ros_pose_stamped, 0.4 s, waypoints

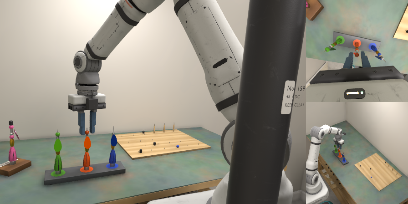R 482 291 161, 0 0 -100, 35 -94 0, 24. Base. Camera -245 342 376, 92 -36 -15, -35 -93 6
pose: {position: {x: 0.4823, y: 0.2907, z: 0.1612}, orientation: {x: 0.984, y: 0.175, z: 0.002, w: 0.001}}
gripper: {position: 0.0241}
base: {forward: 0.0000, left: 0.0000, turn_left: 0.000}

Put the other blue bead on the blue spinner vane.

pose: {position: {x: 0.4874, y: 0.2776, z: 0.2213}, orientation: {x: 0.984, y: 0.176, z: 0.002, w: 0.001}}
base: {forward: 0.0002, left: 0.0001, turn_left: 0.000}
